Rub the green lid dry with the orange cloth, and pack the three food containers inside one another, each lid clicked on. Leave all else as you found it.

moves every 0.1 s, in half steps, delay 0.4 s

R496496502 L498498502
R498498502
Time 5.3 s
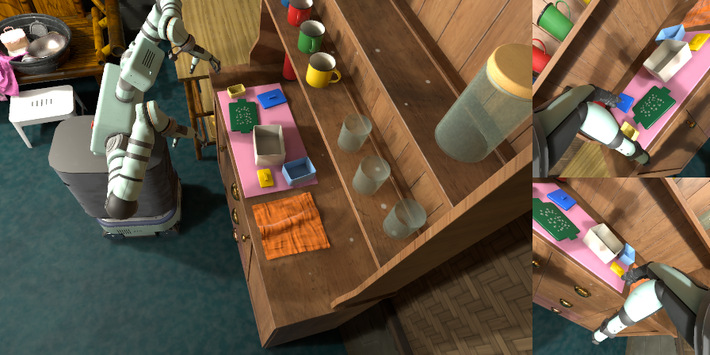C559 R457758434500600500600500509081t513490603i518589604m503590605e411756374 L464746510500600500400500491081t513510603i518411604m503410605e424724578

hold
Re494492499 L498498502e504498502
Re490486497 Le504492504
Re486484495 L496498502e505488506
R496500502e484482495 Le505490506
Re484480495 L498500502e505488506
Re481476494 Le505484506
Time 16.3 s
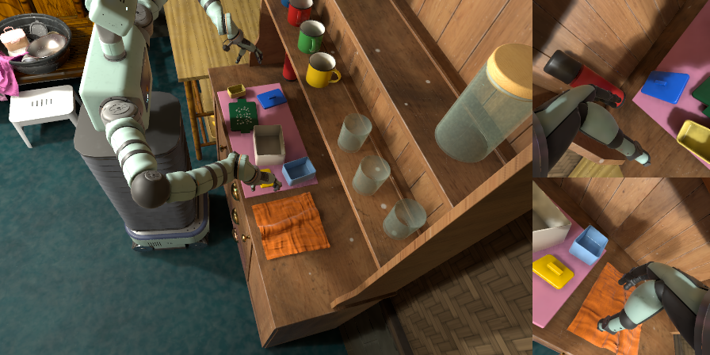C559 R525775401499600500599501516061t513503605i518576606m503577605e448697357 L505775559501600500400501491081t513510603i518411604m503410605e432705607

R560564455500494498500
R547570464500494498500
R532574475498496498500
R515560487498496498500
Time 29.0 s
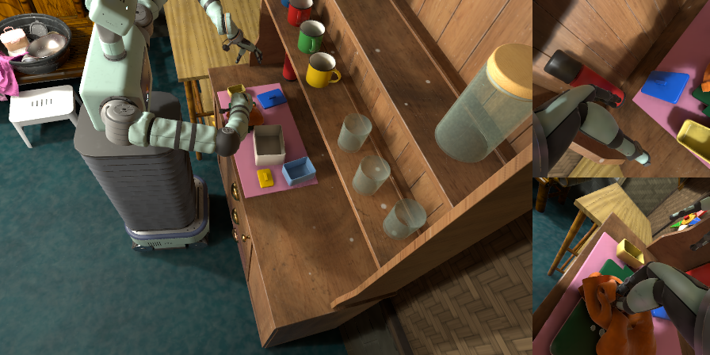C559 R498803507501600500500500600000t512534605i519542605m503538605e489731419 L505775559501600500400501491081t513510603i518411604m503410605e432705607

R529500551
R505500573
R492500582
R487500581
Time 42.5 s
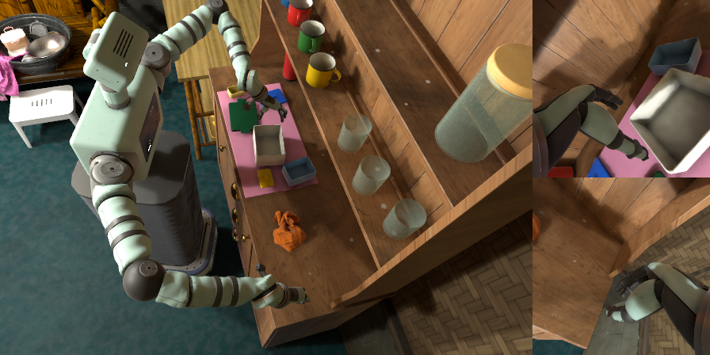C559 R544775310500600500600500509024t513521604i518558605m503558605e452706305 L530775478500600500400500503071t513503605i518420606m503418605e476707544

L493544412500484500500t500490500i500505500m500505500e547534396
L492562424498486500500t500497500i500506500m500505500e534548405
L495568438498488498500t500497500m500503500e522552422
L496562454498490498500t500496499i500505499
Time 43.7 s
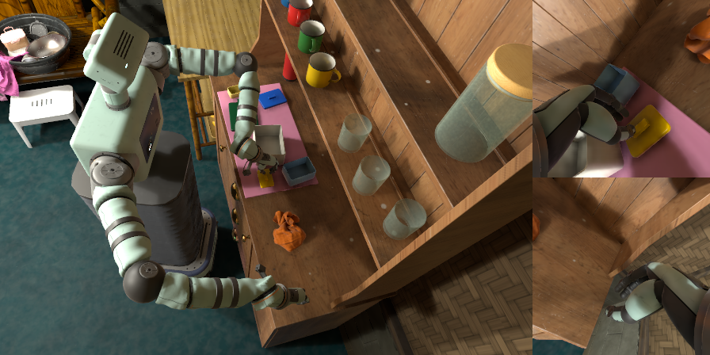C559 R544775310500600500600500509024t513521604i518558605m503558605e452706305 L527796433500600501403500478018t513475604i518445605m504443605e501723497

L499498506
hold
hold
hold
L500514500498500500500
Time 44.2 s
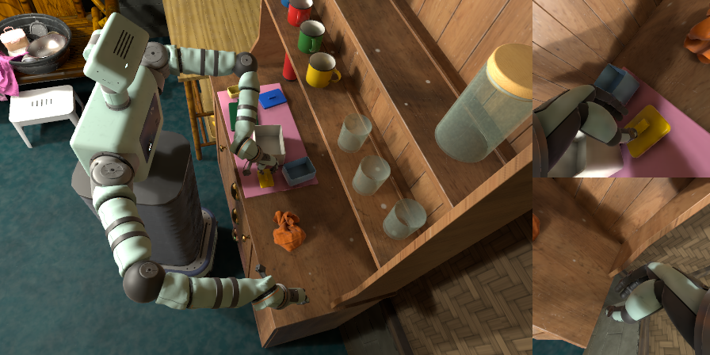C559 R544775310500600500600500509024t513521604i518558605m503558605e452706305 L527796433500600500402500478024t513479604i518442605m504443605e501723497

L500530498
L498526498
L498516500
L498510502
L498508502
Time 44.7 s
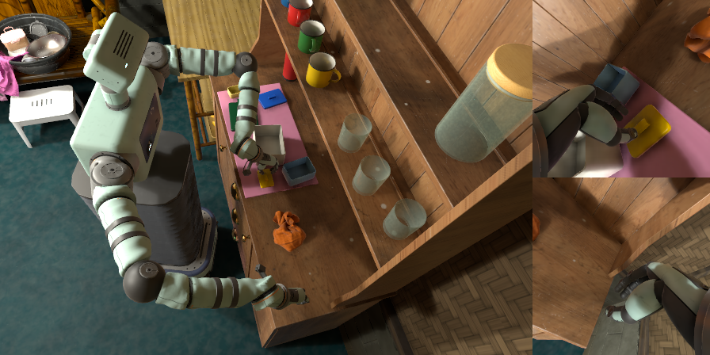C559 R544775310500600500600500509024t513521604i518558605m503558605e452706305 L527799433499600500402499478024t513479604i518442605m504443605e501726497

hold
hold
L498498502t500497500i500503500m500503500
Lt500495500i500505500m500505500
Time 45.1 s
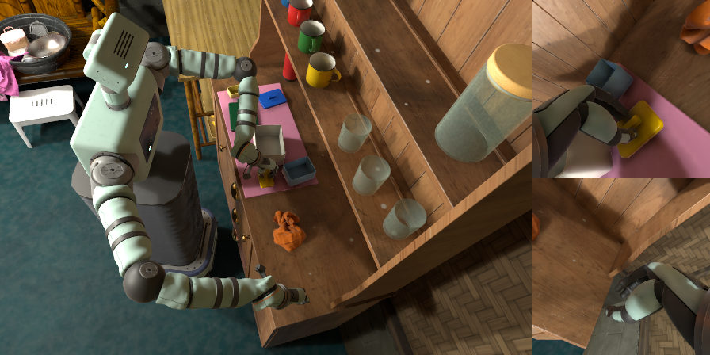C559 R544775310500600500600500509024t513521604i518558605m503558605e452706305 L527803432500600500402500478024t513479604i518442605m504443605e501728496

Lt500495500i500505500m500505500
Lt500498500i500506500m500505500
Lt500501500i500506500m500505500
Li500506500m500505500
Li500507500m500505500
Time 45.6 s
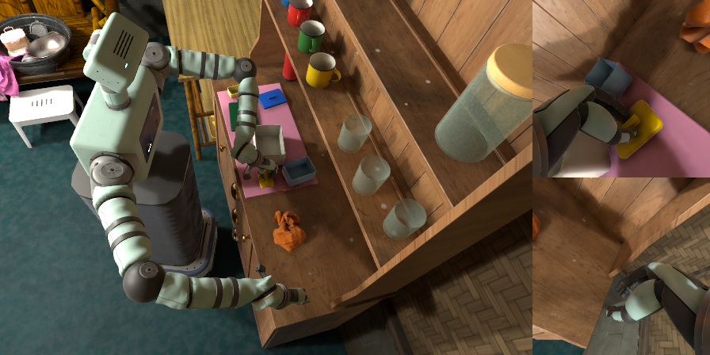C559 R544775310500600500600500509024t513521604i518558605m503558605e452706305 L527803432500600500402500478019t513477605i518444606m504446605e501729496

Li500507500m500505500
Li500508499m500505500
Lt500495499i500505498m500501499
Lt501490498i499505498m500502499
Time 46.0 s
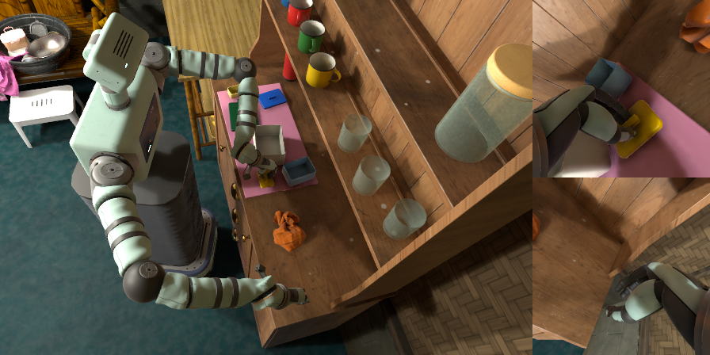C559 R544775310500600500600500509024t513521604i518558605m503558605e452706305 L527803432500600500402500478014t513477605i518450606m504452605e501729496

Lt501485496i499506497m500502498
Lt501485496i499507497m500503498
Li499509496m500504498
hold
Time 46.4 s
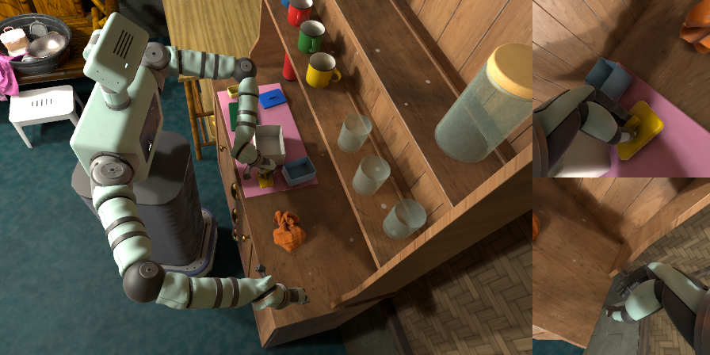C559 R544775310500600500600500509024t513521604i518558605m503558605e452706305 L527803433500600500402500478010t513478605i518456606m504456606e501729496

hold
Le497520506
Le486560521
L498498502e476586526
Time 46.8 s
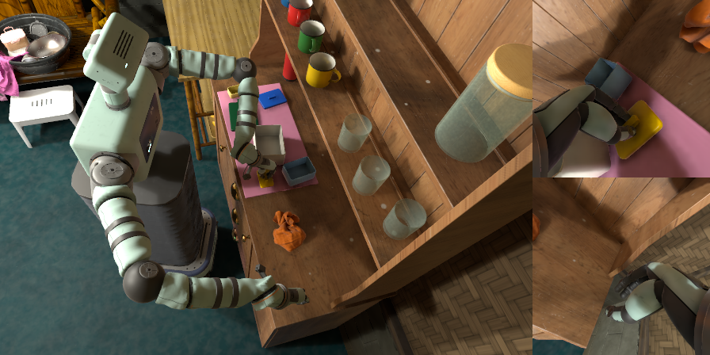C559 R544775310500600500600500509024t513521604i518558605m503558605e452706305 L527803432500600500402500478007t512475604i517456605m503455605e501729496

Le468594523
L498498502500500498500e461596513
Le454596506
L498492502e456580500
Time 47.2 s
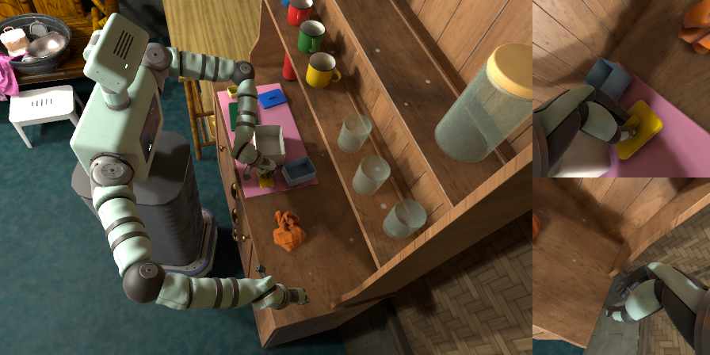C559 R544775310500600500600500509024t513521604i518558605m503558605e452706305 L527803432499600500402499478007t512475604i517456605m503455605e499734498

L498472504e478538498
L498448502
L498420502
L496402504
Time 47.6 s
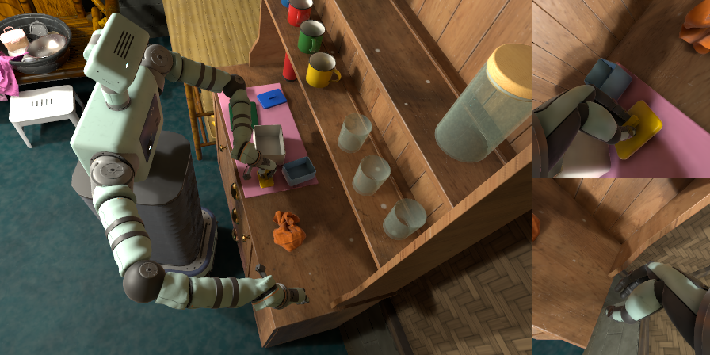C559 R544775310500600500600500509024t513521604i518558605m503558605e451706305 L527803432499600500402499478007t512475604i517456605m503455605e491755501

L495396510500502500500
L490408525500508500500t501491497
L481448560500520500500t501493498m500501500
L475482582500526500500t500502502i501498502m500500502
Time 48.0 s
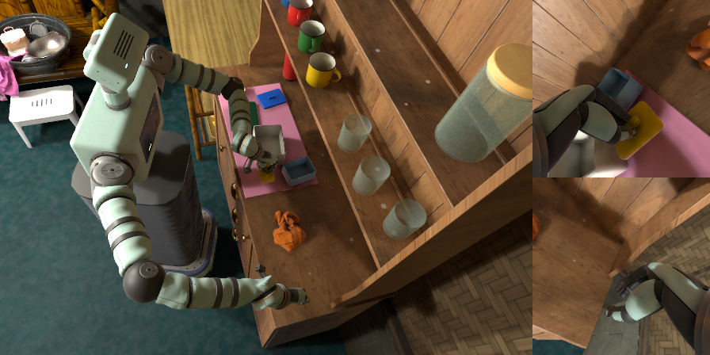C559 R544775310500600500600500509024t513521604i518558605m503558605e452706305 L527790433500600499402500478007t512476604i517456605m503455605e490757501

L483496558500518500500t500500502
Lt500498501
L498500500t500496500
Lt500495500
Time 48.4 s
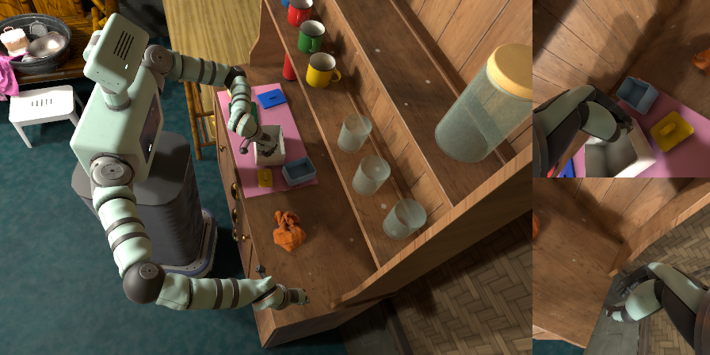C559 R544776309500600500600500509024t513521604i518558605m503558605e452706305 L525775441500600499401500488000t512468603i517460604m503459604e492750508

L499508494t500497500i500499500m500499500
L502528482500498500500t501503500i500494501m500493500
L506548471t501510500i500492500m500487500
L509562461500496500500t501512500i500486501m500487500
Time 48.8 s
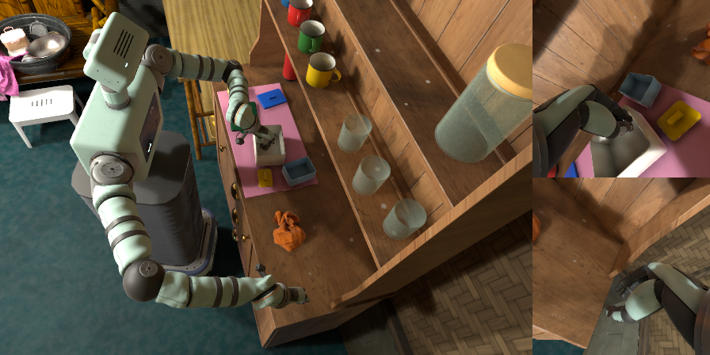C559 R544775310500600500600500509024t513521604i518558605m503558605e452706305 L524775446500600499400500494000t512467605i518458606m503459605e489751516

L509564459i500487500m500490500
L507558463500496500500i500491499
L504542474
L501524484m500499500
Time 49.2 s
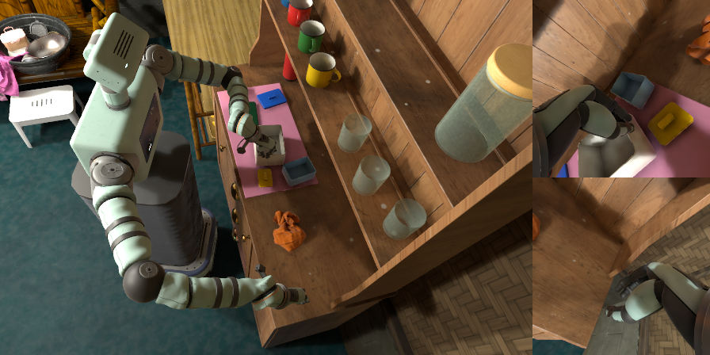C559 R544775310500600500600500509024t513521604i518558605m503558605e452706305 L525785439500600500400500492011t513474605i517452606m503448605e488757510

L500510494500500498500
L498502500
L498498502
hold
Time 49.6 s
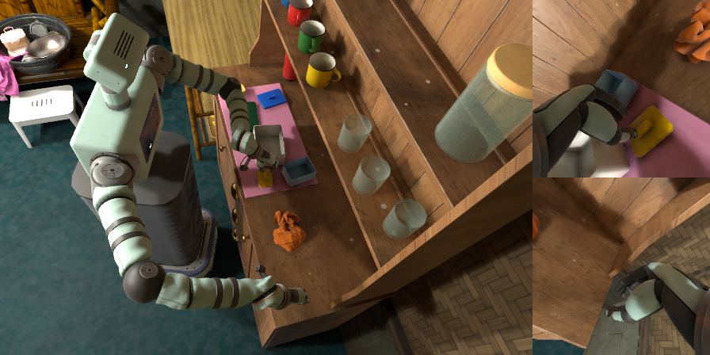C559 R544776309500600500600500509024t513521604i518558605m503558605e452706305 L527795433499600500401499490023t513478605i517443605m503443605e487761504

hold
L498514504
L498530504
L496528504
L496516504
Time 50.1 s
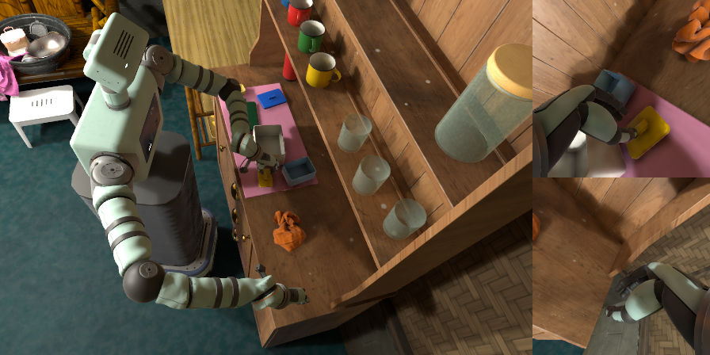C559 R544775310500600500600500509024t513521604i518558605m503558605e452706305 L527796432500600500401500490024t513479605i518443605m503443605e487761503

L498510502
L498508502
L498504502
hold
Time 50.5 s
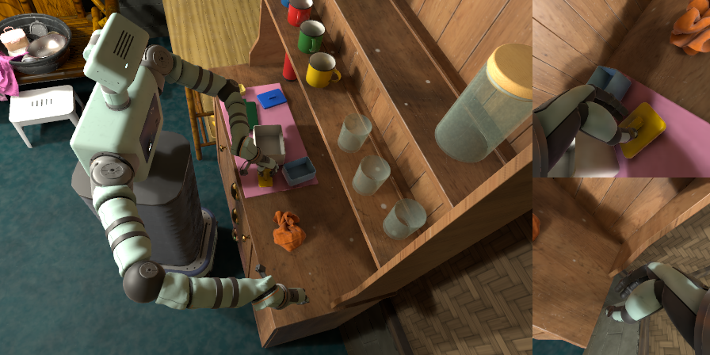C559 R544775310500600500600500509024t513521604i518558605m503558605e452706305 L527801433500600500401500490024t513479605i517443605m503443605e486763503

hold
Lt500496500i500502500m500503500
Lt500494500i500504500m500505500
Lt500493500i500504500m500505500
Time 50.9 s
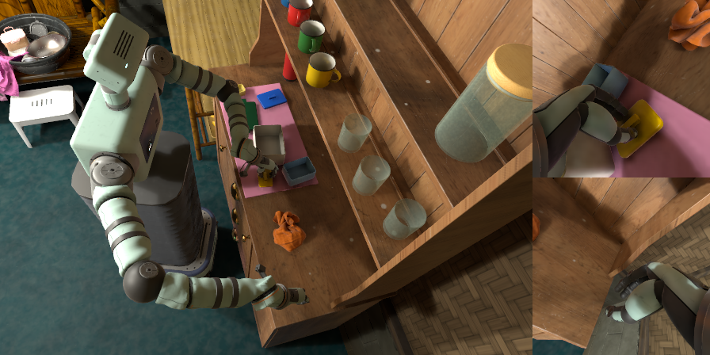C559 R544775310500600500600500509024t513521604i518558605m503558605e452706305 L527803433500600500401500490024t513479605i517443605m503443605e485764504

Lt500494499i500504500m500505500
Lt500494500i500504500m500505500
Lt500495500i500504500m500505500
Lt499500500i500505500m500501500
Lt500497499i500501500m500502499
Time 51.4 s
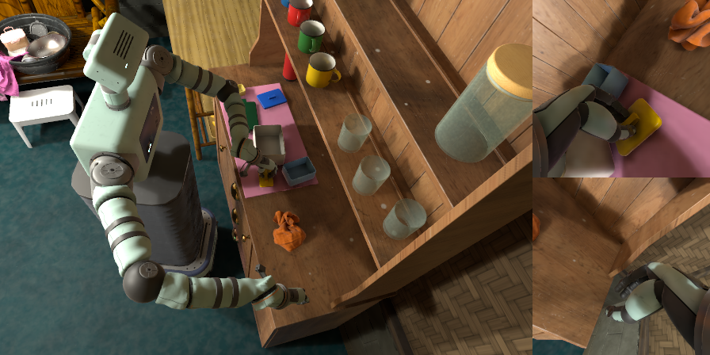C559 R544775310500600500600500509024t513521604i518558605m503558605e452706305 L527803433500600500401500490014t513473605i517446605m503447605e485764504

Lt500492497i500503498m500503498
Lt501486496i500505498m500505498
Lt501486495i500507497
hold
hold
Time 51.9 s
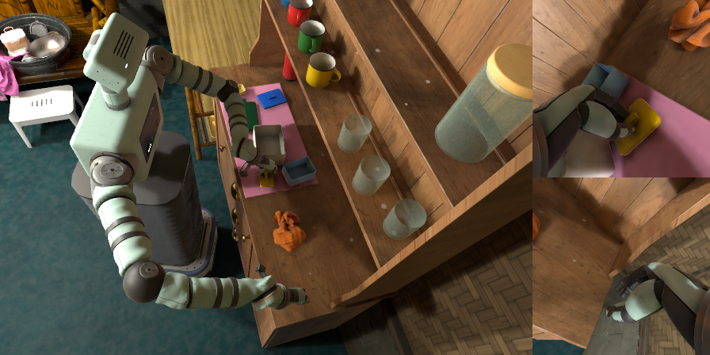C559 R544775310500600500600500509024t513521604i518558605m503558605e452706305 L527803433500600500401500490009t513472605i518450606m503450606e485764504

L498476502
L498450502m501505498
L498422502e520472496
L498402502e526462494
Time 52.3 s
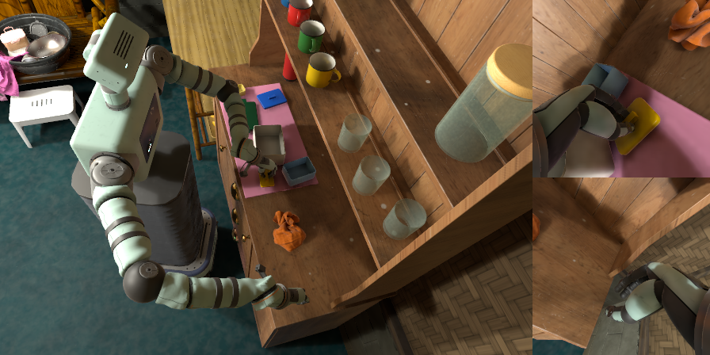C559 R544775310500600500600500509024t513521604i518558605m503558605e452706305 L527803433500600500401500490007t513470604i518450605m503450606e485764504

L497396508500502500500e526458498
L492402523500506500500
L483438556500516500500
L473476589500526500500
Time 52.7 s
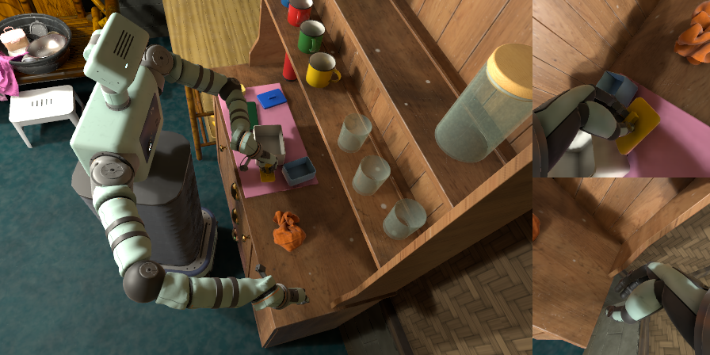C559 R544775310500600500600500509024t513521604i518558605m503558605e452706305 L527791433500600500401500490007t513470604i518450605m504450606e487761503

L467496607500530500500
L465500609500532500500e427506616
L467500607502534502500e417500611
L467500605502532502500
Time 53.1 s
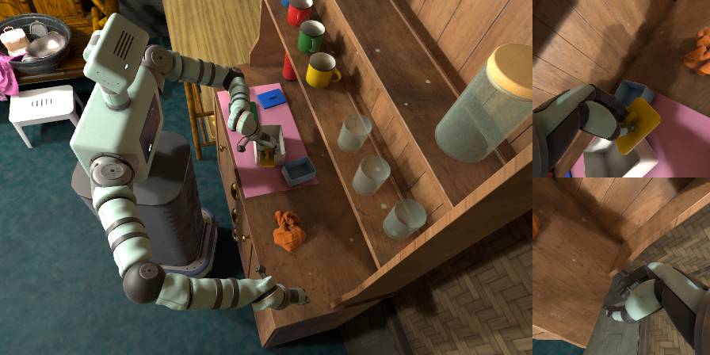C559 R544776309500600500600500509024t513521604i518558605m503558605e452706305 L524775441500600500400500499007t513470604i518450605m504450606e490753509

L467500605500532500500
L467500605500532500500
L467500605502532500500e384458578
L467500605502532500500e385454562
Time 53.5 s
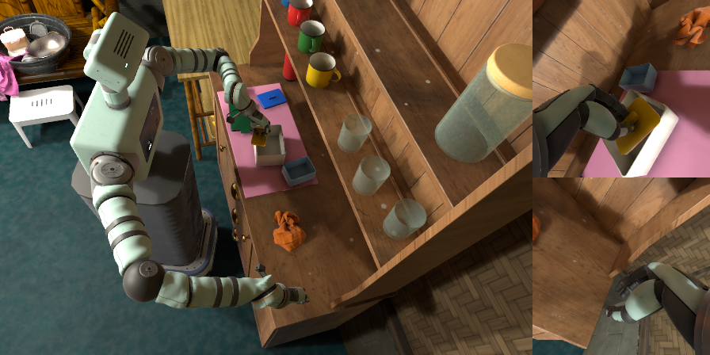C559 R544775310500600500600500509024t513521604i518558605m503558605e451706305 L517775464500600500403500523007t513470604i518450605m504450606e475754535

L469498605500532500500e388452548
L468498603500532500500e398462531
L468498603502532500500e411482515
L468504603502532500500e424502504
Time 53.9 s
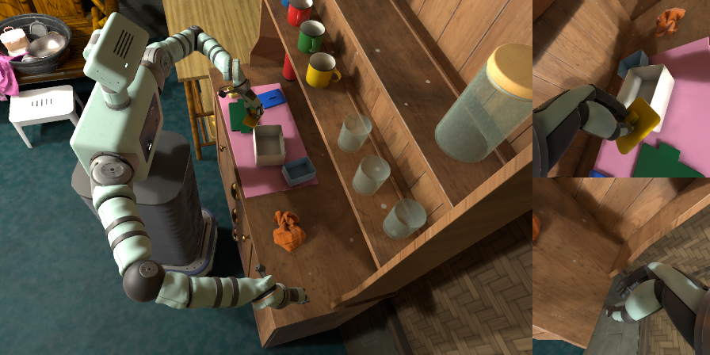C559 R544775310500600500600500509024t513521604i518558605m503558605e452706305 L510775487500600500411500546007t513470604i518450605m504450606e450746556

L468522599502532502500e440520497
L470540595502532502500
L471550591500532502500
L471554589500532502500
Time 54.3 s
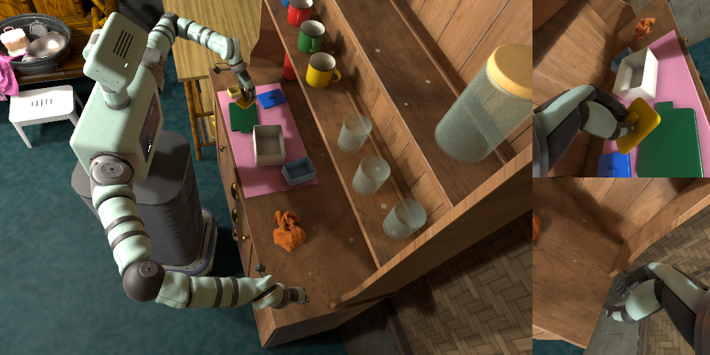C559 R543775310500600500600500509024t513521604i518558605m503558605e452706305 L504775510501600499425501566007t513470604i518450605m504450606e427738563

L473552581502530500500
L475546566502526500500
L482530544502518502500
L490516523502510502500
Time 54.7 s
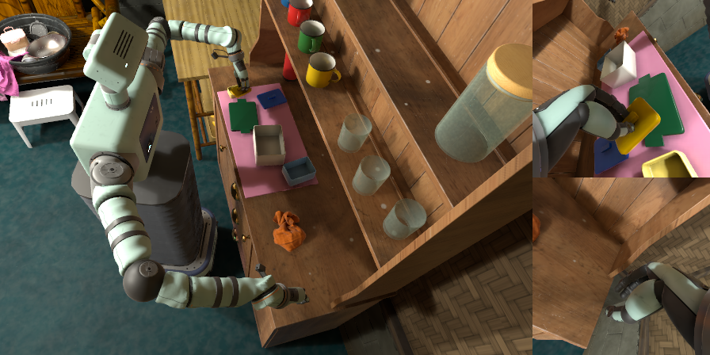C559 R544775310500600500600500509024t513521604i518558605m503558605e452707305 L498784531500600499443501582007t513470604i518450605m504450606e415743562

Lt502488496m500506497
hold
hold
hold
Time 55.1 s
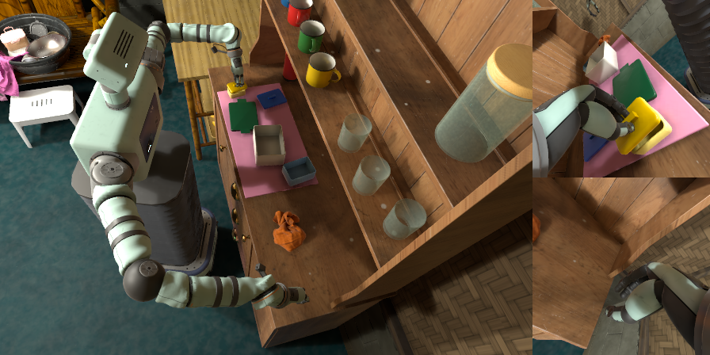C559 R544775310500600500600500509024t513521604i518558605m503558605e452707305 L494792543501600499458501591007t513470604i518450605m504450606e414747561

hold
L498498498
hold
L498498498
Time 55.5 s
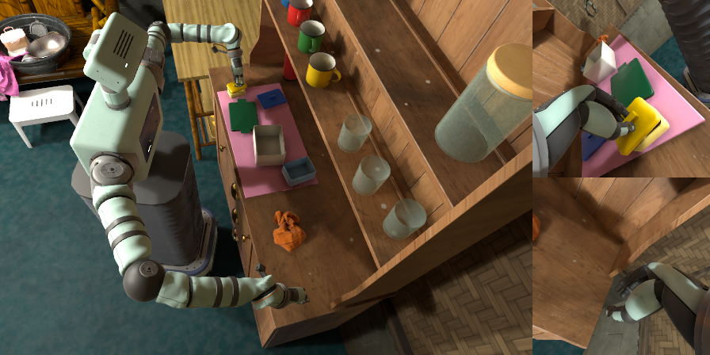C559 R544775310500600500600500509024t513521604i518558605m503558605e452707305 L493792544500600500458500591007t514470605i518450605m504451605e414747561

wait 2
L496504500500510502500
L496508500502520502500
L498508500502514500500
L498508500
L498508498t500488496m500505498
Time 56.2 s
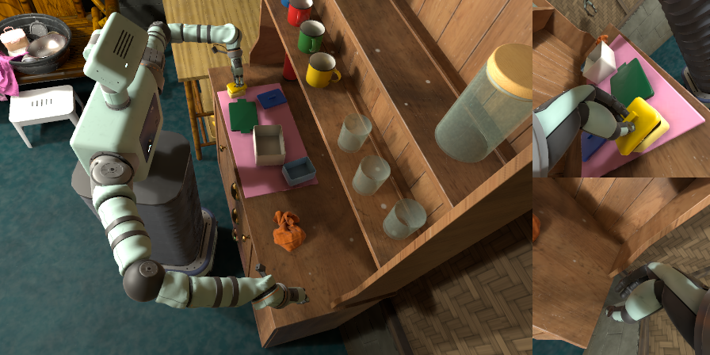C559 R544775310500600500600500509024t513521604i518558605m503558605e452707305 L493793544500600500459500591007t514470605i518450605m504451605e414747561

L498508498
L496508500
L498506500
hold
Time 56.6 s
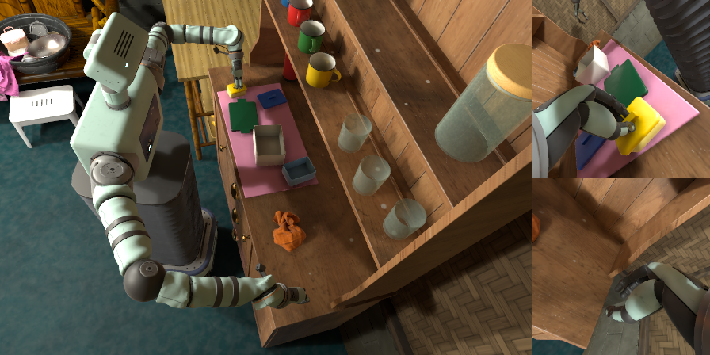C559 R544775310500600500600500509024t513521604i518558605m503558605e452707305 L493796544500600501467499594007t514470605i518450605m504451605e416748560

hold
L498500500
L498506500
L498510500
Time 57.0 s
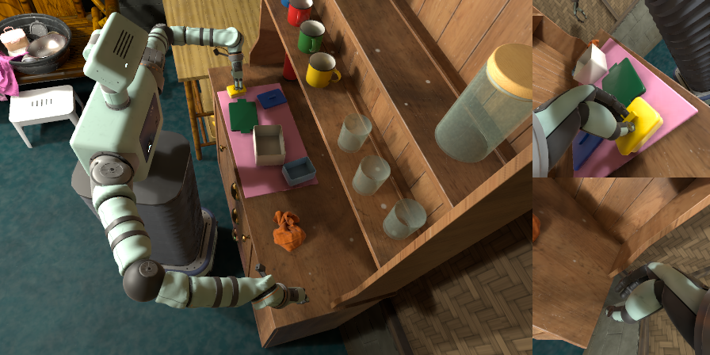C559 R544775310500600500600500509024t513521604i518558605m503558605e452707305 L493797544500600501467499594007t514470605i518450605m503451605e417749560

L498516500
L498518500
L498520502
L498522502
L498524502
hold
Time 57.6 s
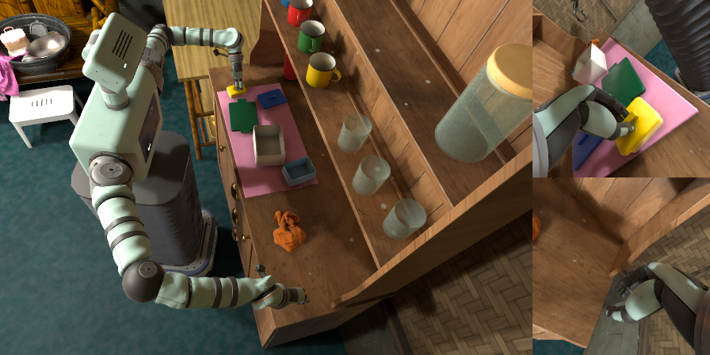C559 R543775310500600500600500509024t513521604i518558605m503558605e452707305 L493798543500600501467499594007t514470604i518450605m503451605e417750560

hold
hold
hold
L500498504
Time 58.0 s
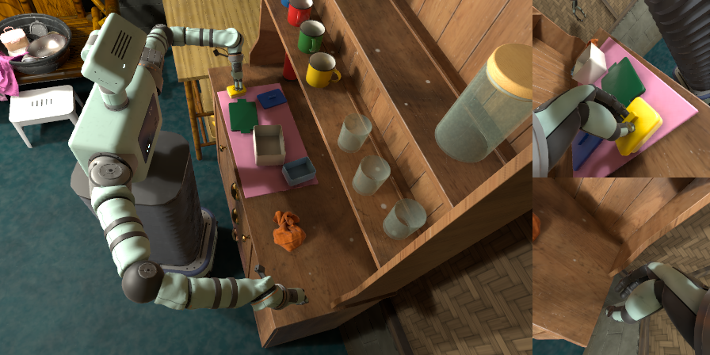C559 R543775309500600500600500509024t513521604i518558605m503558605e452707305 L493798543500600502467498594007t514470604i518450605m503451605e417750560

L498494504
L498482502495500492500
L494462501495502484500
L490440499494502474500
L492426499491502467500
L496428496489502465500
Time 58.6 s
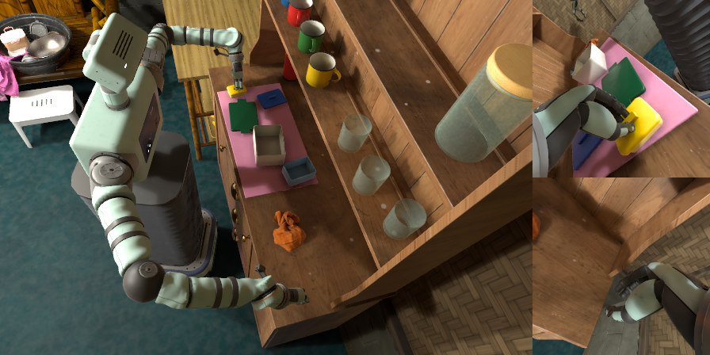C559 R544775310500600500600500509024t513521604i518558605m503558605e452707305 L493798544499600501467499594007t514470605i518450605m503451605e417749560

L503434490489502467500
L516440473492500473500
L528448453494500478500
L540464432495500488500
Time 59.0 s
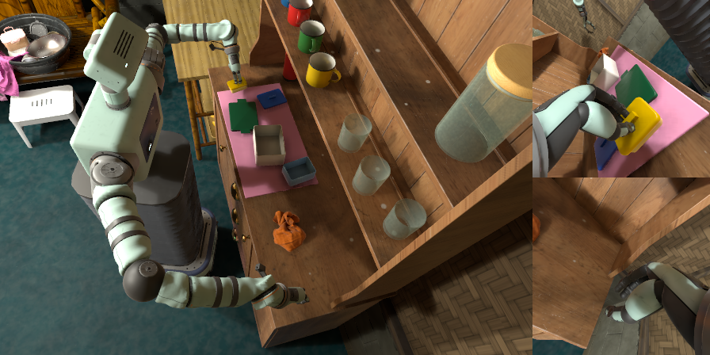C559 R543775310500600500600500509024t513521604i518558605m503558605e452706305 L493784544521598495469511595007t514470605i518450605m503451605e408750559

L549482416
L553492409498498498500e558516499
L555494409e566516496
L555494409e572512494
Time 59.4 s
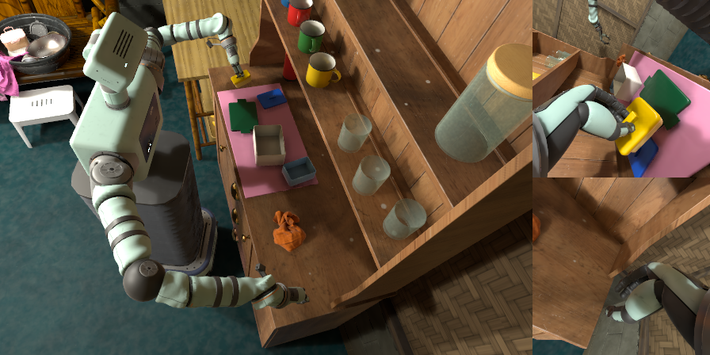C559 R544775310500600500600500509024t513521604i518558605m503558605e452707305 L497773538537592490473521594007t514470605i518450605m503451605e407753557

L553496409
L552496407498498498500
L554496407
L555496409
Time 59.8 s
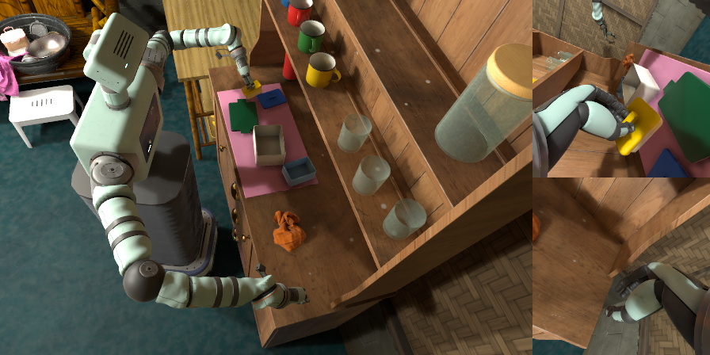C559 R544775310500600500600500509024t513521604i518558605m503558605e452707305 L509771519539592489472523593007t514470605i518450605m503451605e419755558

L555496409e589520462
L555496409498498500500e588524450
L555496409
L555496409498498498500
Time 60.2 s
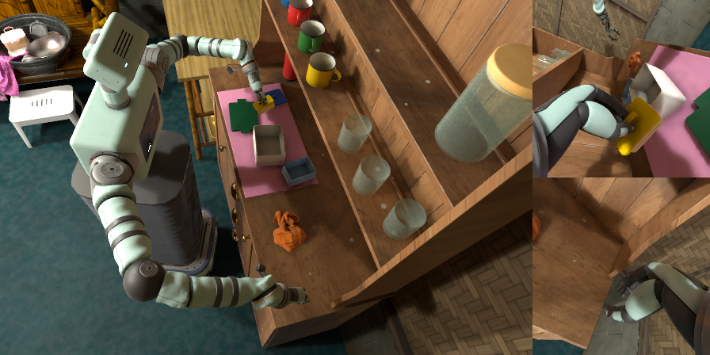C559 R544775310500600499600500509024t513521604i518558605m503558605e452706305 L522771498539591489471523593007t514470605i518450605m503451605e437756555

L555498409
L555498409
L555496409500498498500e572510420
L555498409e565508414
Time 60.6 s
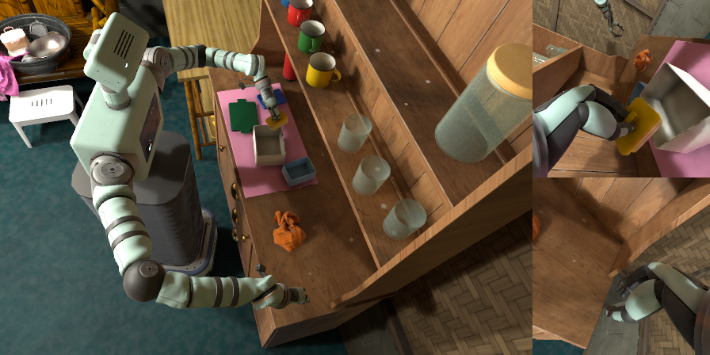C559 R544775310500600500600500509024t513521604i518558605m503558605e452706305 L534770478539591489470524592007t514470605i518450605m503451605e457760545

L553502411500498500500e557502415
L544514424500498504500
L535524441501498512500
L523522466506496522500
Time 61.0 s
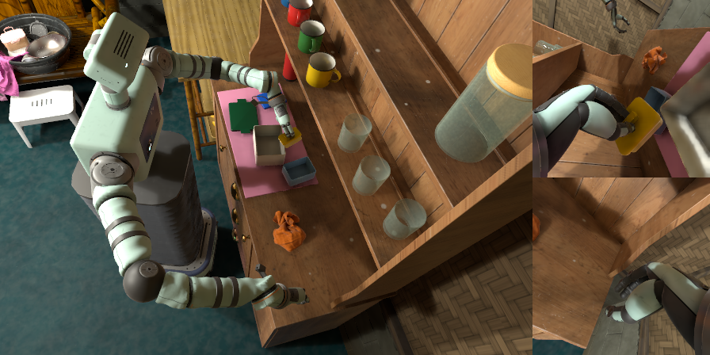C559 R544775310500600500600500509024t513521604i518558605m503558605e452706305 L548770456540591489470525592007t514470605i518450605m503451605e477762525

L511516485508496529500
L506514496509496535500
L506514498507496536500
L504514500506498530500
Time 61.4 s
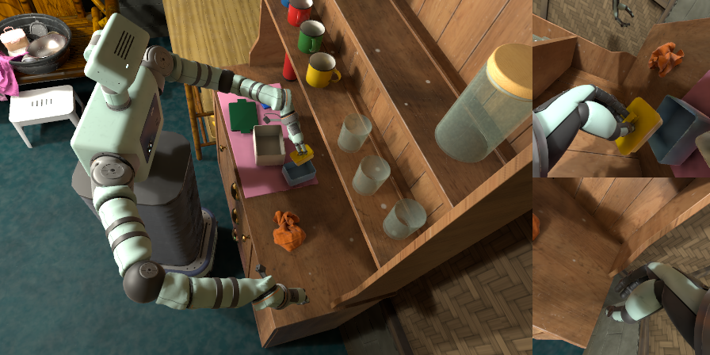C559 R544775310500600500600500509024t513521604i518558605m503558605e451706305 L558774440533594490467522592007t514470605i518450605m503451605e486760511

L500514500506498524500
L498506500503498514500
hold
hold
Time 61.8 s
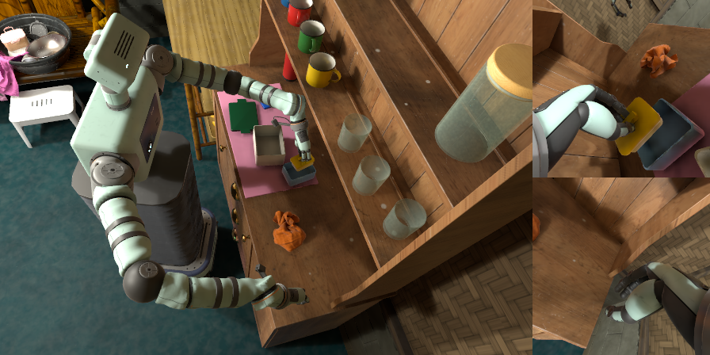C559 R544775310500600500600500509024t513521604i518558605m503558605e451706305 L559778439511599496461508592007t514470605i518450605m503451605e491754506

hold
hold
L498498504
L499498506
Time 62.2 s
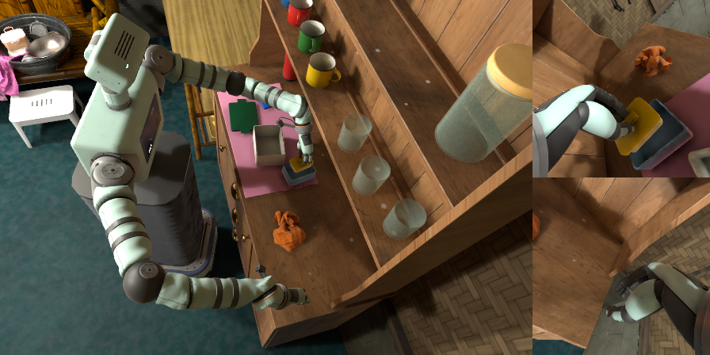C559 R544775310500600500600500509024t513521604i518558605m503558605e451706305 L559780438500600499460501591007t514470605i518450605m503451605e493751503

hold
hold
hold
L498514500502510500500
